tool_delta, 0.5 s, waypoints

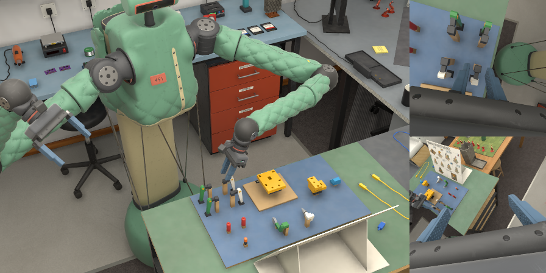R -400 846 971, 68 67 -29, -44 6 -90, 110. L 27 1274 1279, -37 92 -15, -39 0 92, 30. Base. Camera 1395, -3 65 76, 100 4 0

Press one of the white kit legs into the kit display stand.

R500500500500500500500 L494501515500500502500
